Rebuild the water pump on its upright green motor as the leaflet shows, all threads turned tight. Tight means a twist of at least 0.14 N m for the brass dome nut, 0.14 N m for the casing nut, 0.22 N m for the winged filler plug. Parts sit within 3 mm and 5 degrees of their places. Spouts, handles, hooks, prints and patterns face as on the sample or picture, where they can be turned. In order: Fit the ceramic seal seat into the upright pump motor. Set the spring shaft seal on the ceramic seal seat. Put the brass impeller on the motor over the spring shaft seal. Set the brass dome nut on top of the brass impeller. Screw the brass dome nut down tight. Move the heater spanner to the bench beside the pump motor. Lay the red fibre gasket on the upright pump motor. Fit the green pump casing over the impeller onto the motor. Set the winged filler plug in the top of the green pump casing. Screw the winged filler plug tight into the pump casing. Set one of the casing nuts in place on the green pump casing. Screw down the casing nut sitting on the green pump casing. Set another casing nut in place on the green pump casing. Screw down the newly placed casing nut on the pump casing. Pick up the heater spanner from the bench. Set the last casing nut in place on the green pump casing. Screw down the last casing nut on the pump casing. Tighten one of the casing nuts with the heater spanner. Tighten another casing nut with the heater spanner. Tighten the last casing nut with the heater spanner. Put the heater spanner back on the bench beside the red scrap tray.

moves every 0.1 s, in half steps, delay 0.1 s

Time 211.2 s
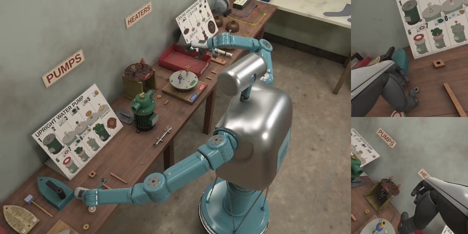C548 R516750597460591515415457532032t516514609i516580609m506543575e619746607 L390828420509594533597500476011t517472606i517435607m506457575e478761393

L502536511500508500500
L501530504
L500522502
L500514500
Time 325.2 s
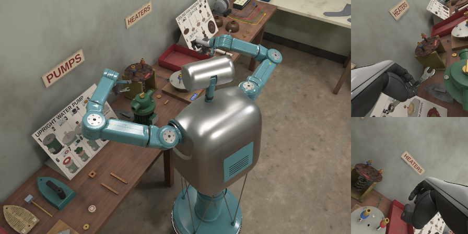C548 R525750607470591529433458561005t518532606i518562608m506543574e625742577 L416767539499600504523504403008t515465624i524442625m506442625e413722441

L501580545502558500500
L500568538502550500500
L499554528500538500500
L501532516500524500500
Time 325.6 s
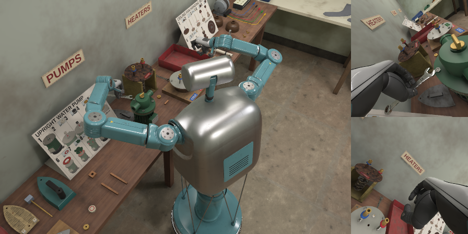C548 R525750608470591529433458561005t518532606i518562608m506543574e625742577 L416783548501600504485505401008t516465624i524441625m505443625e411730450

L501516508500514500500
L499506504
hold
hold
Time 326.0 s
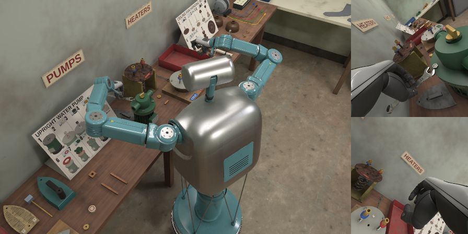C548 R525750607470591529433458561005t518532606i518562608m506543574e625741577 L416786550502600504476504403008t516465624i524442625m505443625e411734454

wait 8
L500498498
hold
hold
L500500500
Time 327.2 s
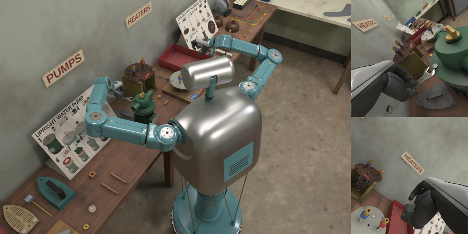C548 R525750607470591529433458561005t518532606i518562608m506543574e625742577 L416786550501600504476504403008t516465624i524442625m505443625e411734454

Lt500479492i498511496m500508496
hold
L505502497500498502500
L509504495501494504500
L509504497
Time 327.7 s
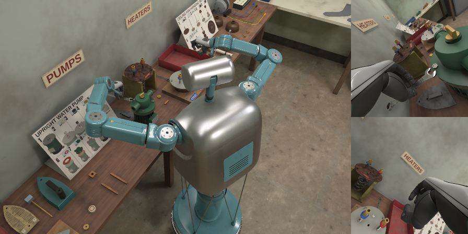C548 R525750608470591529433458561005t518532606i518562608m506543574e625742577 L417786550501600504477504403008t514465624i524442625m506442625e411733454

L506504499
L504502499
L505502495
L504500499
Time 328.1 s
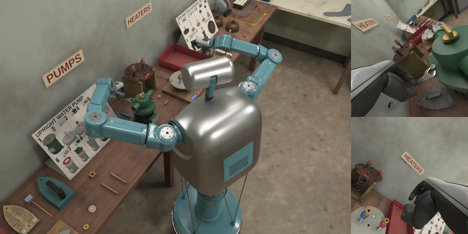C548 R525750608470591529433458561005t518532606i518562608m506543574e625742577 L418787549499600505479505402008t514465624i524442625m506441625e411733453

L506500503
L508500501
L509500497t504480492m500511495
L509498497
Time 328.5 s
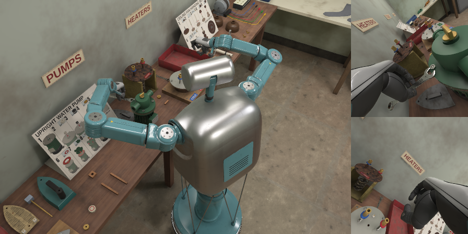C548 R525750608470591529433458561005t518532606i518562608m506543574e625742577 L418787549499600505479505402008t513465624i524442625m506441625e411733453

L510498502
L512500502
L516500501t504479492m499509496
L510498500
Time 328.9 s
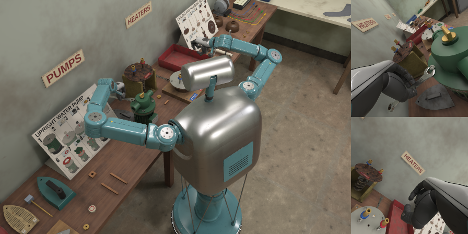C548 R525750608470591529433458561005t518532606i518562608m506543574e625742577 L419787549500600505479505402008t515465624i524442625m507442625e411733453

L506498501500502500500
L505500505500508500500
L505500509500516500500
L504500515500526500500
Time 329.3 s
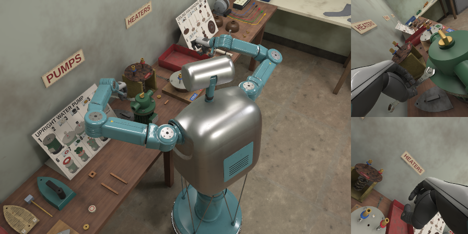C548 R525750607470591529433458561005t518532606i518562608m506543574e625742577 L421787550500600505477505403008t516465624i524442625m506442625e411733453

L505500519500534500500e504506535
L509500522500538502500e506510539
L510498524500538502500e507518542
L511498522500538500500e509518542
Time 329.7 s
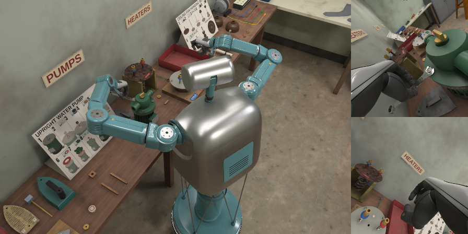C548 R525750607470591529433458561005t518532606i518562608m506543574e625742577 L422787553500600504455504411008t516466624i524442625m506443625e412735460

L511498520500536500500e511514542
L512500516500528500500e510508536
L508500511500518500500
L505498505502510500500
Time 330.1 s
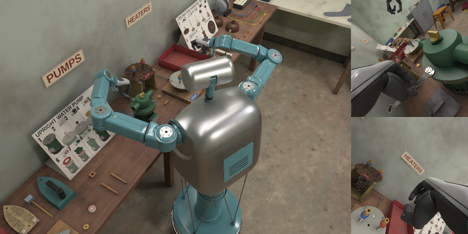C548 R525750608470591529433458561005t518532606i518562608m506543574e625742577 L424787557501600504435504424008t516466624i524442625m506443625e414738468

hold
hold
L500500500500492500500
L496498497500488500500
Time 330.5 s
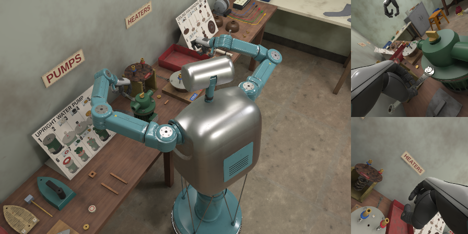C548 R525750607470591529433458561005t518532606i518562608m506543574e625742577 L425787557501600505431504427008t516466624i524442625m506443625e414739469

L494498499500490500500
L492500501
L489500504
L487500506
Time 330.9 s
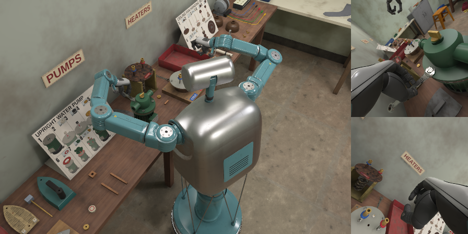C548 R525750607469591529433458561005t518532606i518562608m506543574e625742577 L424787557501600505436504423008t516466624i524442625m506442625e414738468

L487498508
L485498508
L485496506
L489496504
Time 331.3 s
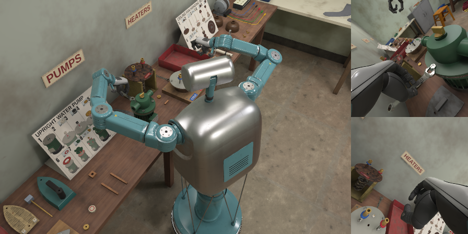C548 R525750608470591529433458561005t518532606i518562608m506543574e625742577 L421787558501600505436504423008t516465624i524442625m506442625e414739470

hold
L498498502
hold
hold
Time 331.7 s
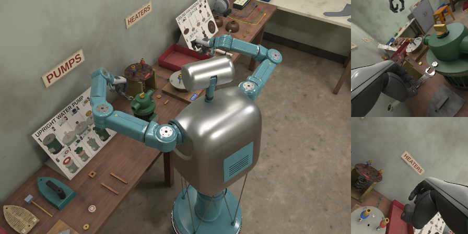C548 R525750608470591529433458561005t518532606i518562608m506543574e625742577 L419786559501600504436504423008t516465624i524442625m506442625e415739471

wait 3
L496492501
L493486503498498498500
L498482502498488498500
L506482501500476500500
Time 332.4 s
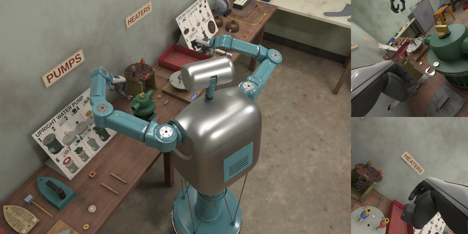C548 R525750607470591529433458561005t518532606i518562608m506543574e625742577 L418785559502600504437504423008t516465624i524442625m506442625e415738472

L519476497500460500500e492464462
L529472495500446500500e493452454
L535468494500438500500e499442455
Re500500500 L537468494500436498500e509434469
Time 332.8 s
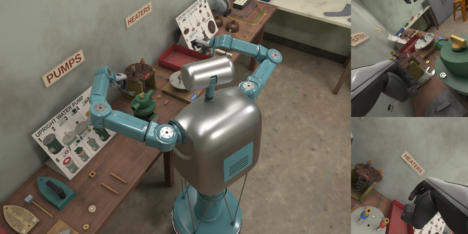C548 R525750607469591529433458561005t518532606i518562608m506543574e625742577 L422780559500600504460504408008t516465624i524442625m506442625e414732465

L537466496500434498500
L539466496500434498500
L539466496500434498500
L537466496500432498500
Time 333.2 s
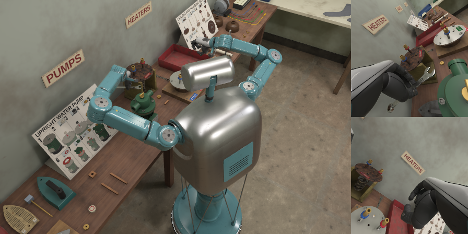C548 R525750607470591529433458561005t518532606i518562608m506543574e625742577 L430773558499600504506504400008t516465624i524442625m506442625e417717461

L537466496500432500500e544436529
L537466496500432500500e550440539
L537468496500434500500e554448543
L537468496500434498500e557454546
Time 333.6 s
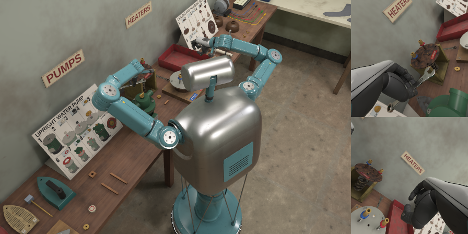C548 R525750607470591529433458561005t518532606i518562608m506543574e625742577 L438766557497600503553504415008t516465624i524442625m506442625e426704467

L537466496500434498500e561458549
L535468496500438500500e559466546
L529476497500450500500e550476539
L521484497500466500500e536486526
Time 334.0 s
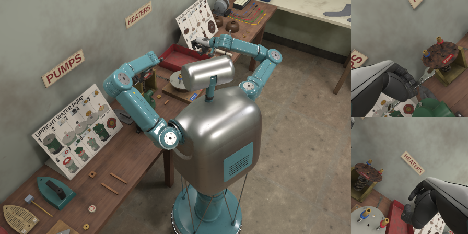C548 R525750607470591529433458561005t518532606i518562608m506543574e625741577 L445759555496600502586504449008t516465624i524442625m506442625e438695476

L510490500500482500500e520494513
Le507498505
hold
hold
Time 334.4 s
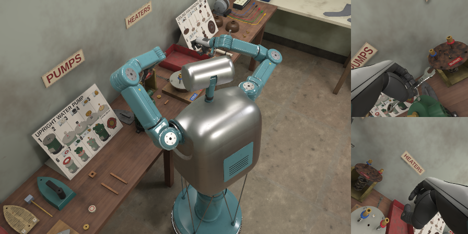C548 R525750608470591529433458561005t518532606i518562608m506543574e625742577 L448757555496600501593504464008t516465624i524442625m506442625e444693480

B499500501
B495497509
L500500498 B488492523
B479486539
